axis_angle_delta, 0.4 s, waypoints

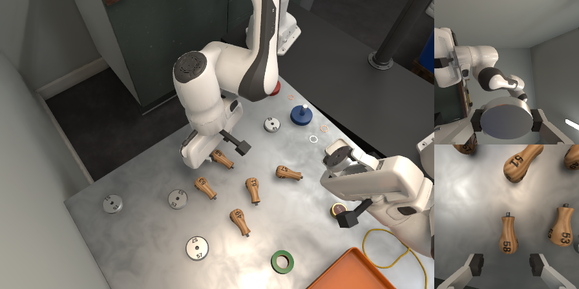R 552 -114 69, -6 21 -98, 99 13 -3, 60. L 470 142 254, 20 -88 44, -8 43 90, 57. Camera 822 163 796, -33 -34 -88, -71 70 0

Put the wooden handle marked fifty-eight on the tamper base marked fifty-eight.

right position: 0.1 -0.3 -1.3; rotation: -0.77 -0.51 0.37 3.1
left position: 0.0 0.0 0.1; rotation: 0.26 -0.96 -0.14 0.3; gripper: 4.7
